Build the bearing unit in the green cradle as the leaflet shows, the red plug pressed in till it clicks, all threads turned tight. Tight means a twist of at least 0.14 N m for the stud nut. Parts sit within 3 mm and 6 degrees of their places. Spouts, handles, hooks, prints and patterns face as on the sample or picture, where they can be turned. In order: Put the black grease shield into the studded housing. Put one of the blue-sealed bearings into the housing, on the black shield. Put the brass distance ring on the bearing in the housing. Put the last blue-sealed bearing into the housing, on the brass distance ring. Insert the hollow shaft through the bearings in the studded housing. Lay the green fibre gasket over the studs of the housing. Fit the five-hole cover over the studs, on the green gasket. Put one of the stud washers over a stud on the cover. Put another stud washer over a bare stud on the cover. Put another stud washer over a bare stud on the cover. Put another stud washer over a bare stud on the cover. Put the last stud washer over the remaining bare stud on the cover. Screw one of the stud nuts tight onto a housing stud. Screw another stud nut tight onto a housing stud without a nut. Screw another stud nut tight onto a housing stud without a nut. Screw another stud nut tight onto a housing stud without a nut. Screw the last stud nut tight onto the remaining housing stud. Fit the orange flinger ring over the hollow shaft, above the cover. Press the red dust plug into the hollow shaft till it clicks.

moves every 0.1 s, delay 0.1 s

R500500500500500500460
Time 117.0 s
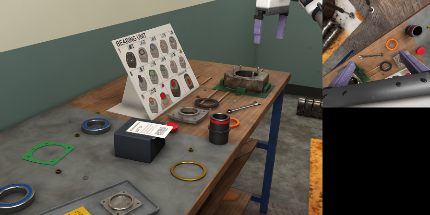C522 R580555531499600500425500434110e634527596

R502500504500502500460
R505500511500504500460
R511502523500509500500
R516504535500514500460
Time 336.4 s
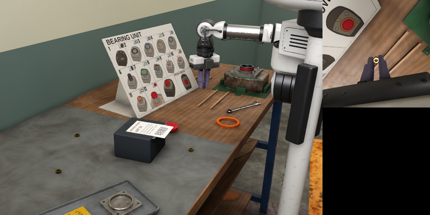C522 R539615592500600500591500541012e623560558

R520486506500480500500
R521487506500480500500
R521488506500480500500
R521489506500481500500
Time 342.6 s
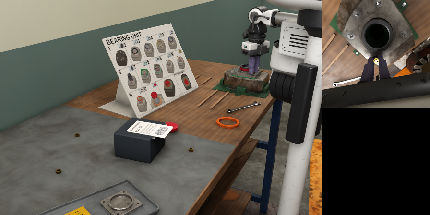C522 R592605607500600500590500544012e649550537

R500499499500554500500
R500499499500554500500
R500499499500553500500
R500499499500553500500
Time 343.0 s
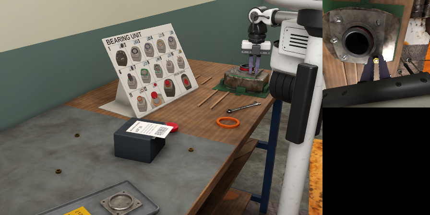C522 R592605607500600500596500471012e648546537

R499499499500554500500
R499499499500554500500e500502501
R499499499499553500500
R499499499499553500500e499500501
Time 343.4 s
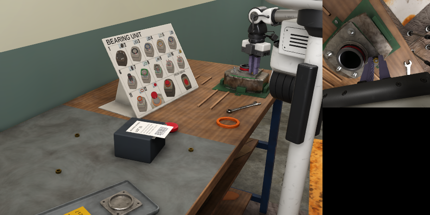C522 R592605607501600501551500414012e647543536

R499499499500550500503
R499499500500533500500
R499499500500514500500
hold
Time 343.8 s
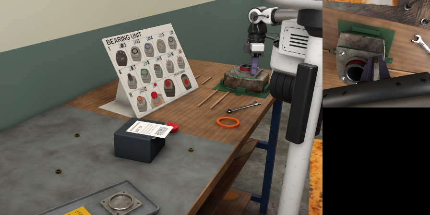C522 R592605607501600500490500401012e647541536

hold
R500500500
hold
hold
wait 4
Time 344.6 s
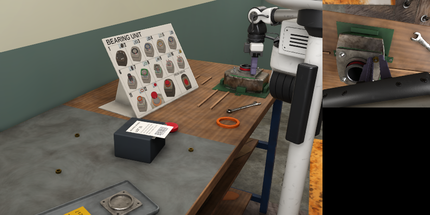C522 R592605607501600500488500401015e647541536

R501500500
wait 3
R500497500500500500504
R500495500500496500500
R500495500500478500500
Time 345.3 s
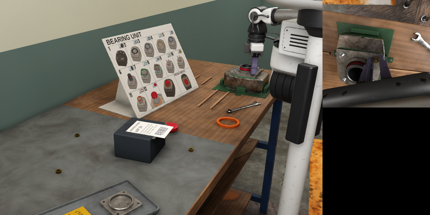C522 R592605607501600500488500401015e647541536

R500498500500457500500
R500500500500445500500
R500500500500442500500
R500500500500442500500
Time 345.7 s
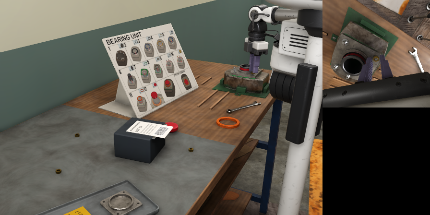C522 R592604607501600500536500407019e648544536

R500500500499441500500
R500500500500441500500
R500500500500442500500
R500500500500442500500
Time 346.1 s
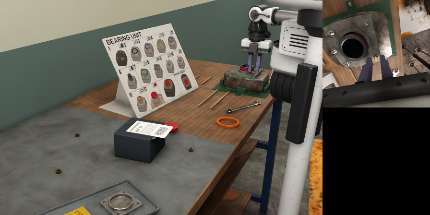C522 R592604607500600500592500461019e649549537

R500500500500442500500
R500500501500442500500
R501500500500442500500
R500500500500442500500
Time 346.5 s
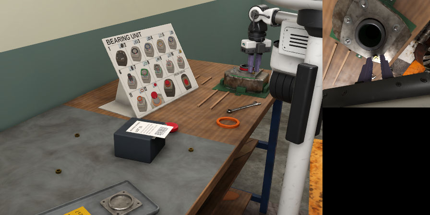C522 R592604607500600500592500539019e649553538

R500500500500442500500
R500501500500441500500
R500501500500441500500
R500500500500442500500
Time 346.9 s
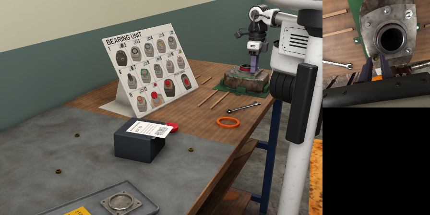C522 R592604607500600500535500594019e650556539

R500499500500442499500
R500500500500442500500
R499500500500442500500
R500500500500442500500
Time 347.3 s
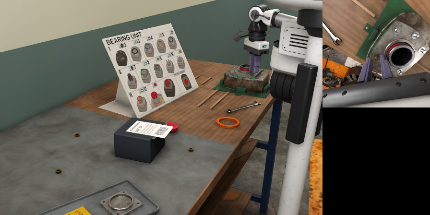C522 R592604607501600500457500590019e650559539

R500500500500441500500e499495500
R500500500500441500500
R500500500500442499500e499496500
R500500500500442500500
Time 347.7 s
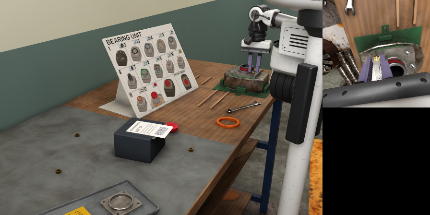C522 R592604607500600500405500531019e650559539

R500500500500446500500
R500502500500464500500
R500504500
R500504500
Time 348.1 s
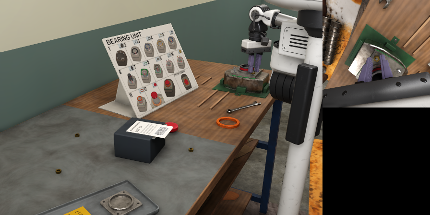C522 R592604607500600500407500463019e650561539

R500502500500500500500
hold
R500500500500500500491
hold
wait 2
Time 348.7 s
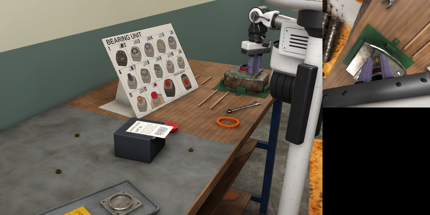C522 R592605607500600500408500461019e650561539

hold
hold
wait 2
R500500500500522500500
R500500500500545500500
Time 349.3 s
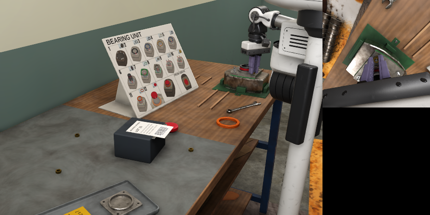C522 R592605607500600500408500461013e650561539

R500500500500558500500
R501500500500558500500
R501500500500558500500
R501500500500558500500
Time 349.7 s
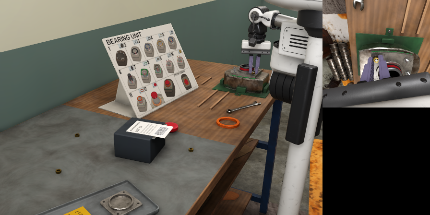C522 R592605607500600500404500528013e650559539

R501500500500559500500
R501500500500559500500
R501500500500558500500
R501500500500558500500
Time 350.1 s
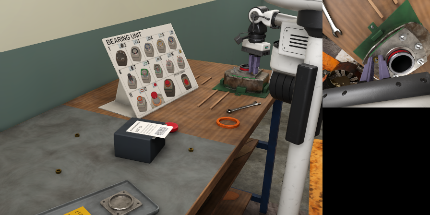C522 R592605607500600500454500589013e650555538

R501500500500558500500
R501500500500559500500
R501500500500559500500
R501500500500558500500e499491498
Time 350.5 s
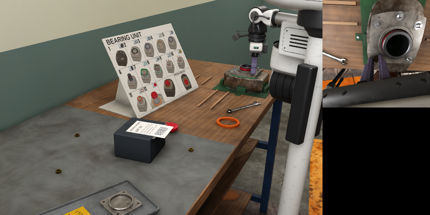C522 R592605607500600500532500595013e649552538

R501500500500558500500
R501500499500558500500
R501500499500559499500
R501500499499559500500
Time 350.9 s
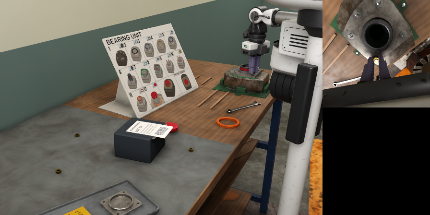C522 R592605607500600501590500543013e649548537

R501500499499558500500
R501500499500558500500e498493499
R501500499500558499500e500502501
R501500499500558500500
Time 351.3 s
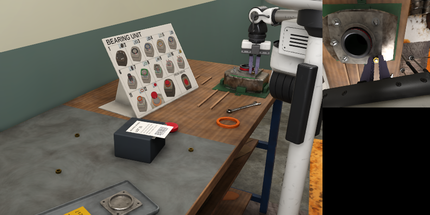C522 R592605607500600501589500455013e648544536

R500500499499558500500e499499500
R500500499499558500500e500504502
R500500500499558500500
R500500500500555500503
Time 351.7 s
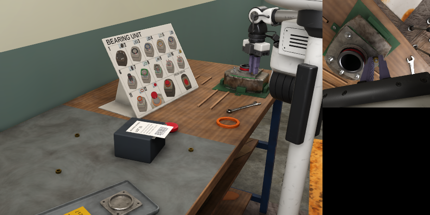C522 R592605607500600500539500408013e648544536

R500500500500536499500
R500500500500515500500
R500500500500503500500
hold
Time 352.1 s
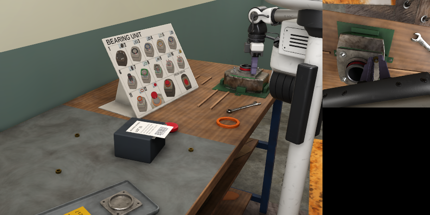C522 R592605607500600500488500401016e647541535

hold
hold
hold
R500498500500500500504
R500495500500496500500e501503501
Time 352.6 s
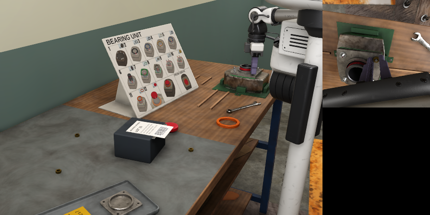C522 R592605607501600500488500401019e647541536

R500496501500477500500
R500499500500457500500
R500500500500445500500
R500500500500442500500
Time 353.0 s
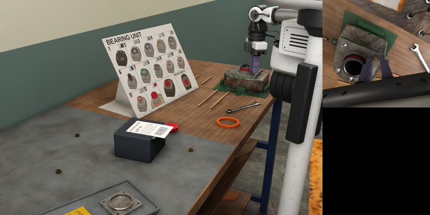C522 R592604607501600500535500406020e648545536

R500500500500441500500
R500500500500442500500
R500500500500442500500
R500500500500442500500
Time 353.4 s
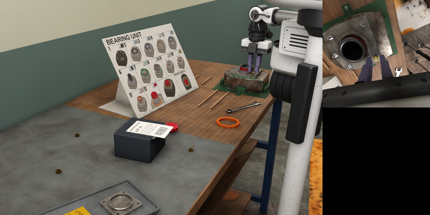C522 R592604607500600500592500461020e649550537

R500500500500442499500
R500500500500442500500
R500500500500441500500
R500500500500441500500
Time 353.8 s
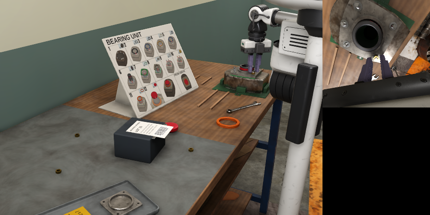C522 R592604607501600500595499530020e649552538

R500500500500442500500
R500500500500442500500
R500500500500442500500
R500500500500442500500
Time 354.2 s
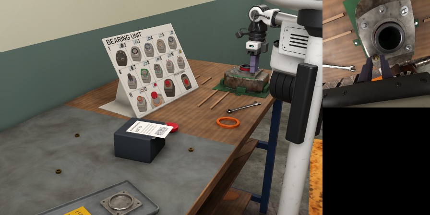C522 R592604607500600500545500590020e650556539

R500500500500442500500
R500500500500442500500
R500500500500441500500
R500500500500441499500
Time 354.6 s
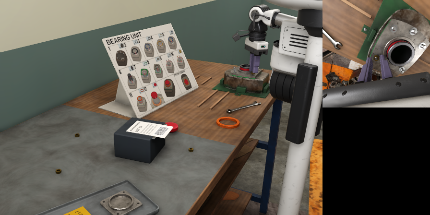C522 R592604607500600500457500590020e650560539

R500500500500442499500e499499501
R500500500500442500500e499491499
R500500500499442500500
R500500500500442500500
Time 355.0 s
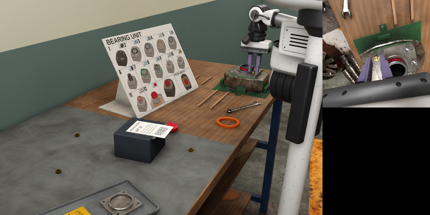C522 R592604607501600500409500541020e650559539

R499500500500442500500
R500501500500445500500
R500503500500464500500
R500505500500485500500
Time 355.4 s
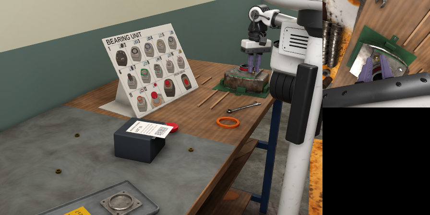C522 R592604607500600500406500466020e650560540

R500504500
hold
hold
R500500500500500500491
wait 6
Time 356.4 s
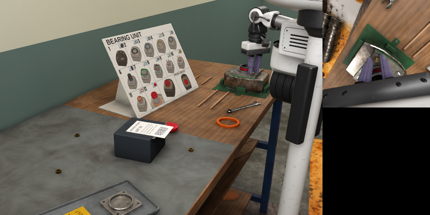C522 R592605607500600500408500461020e650562540

hold
hold
hold
R500500500500522500500
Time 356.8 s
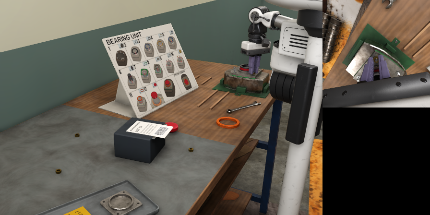C522 R592605607500600500408500461013e650562540

R500500500500545500500
R501500500500558500500
R501500500500558500500
R501500500500558500500
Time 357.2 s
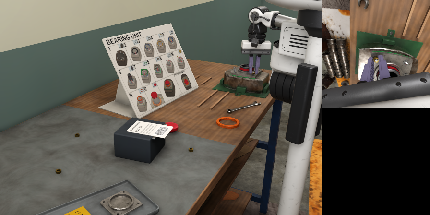C522 R592605607500600500402500518013e650560539

R501500500500558500500
R501500500500559500500
R501500500500559500500
R501500500500558500500
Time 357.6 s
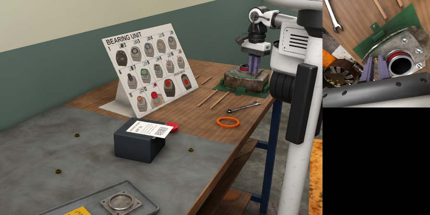C522 R592605607500600500454500589013e650556539

R501500500500558500500
R501500500500558500500
R501500500500559500500
R501500500500559499500e499493499
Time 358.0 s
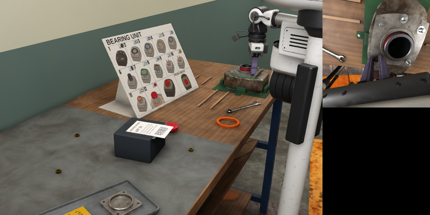C522 R592605607500600500522500598013e650553538

R501500500500558499500
R501500500500558500500
R501500500500558500500
R501500500500559500500
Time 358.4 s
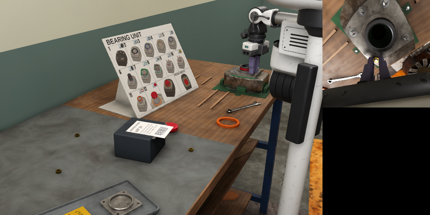C522 R592605607500600500586500552013e649550537

R501500500500559500500
R501500500500558500500
R501500500500558500500
R501500500500558499500e497491499
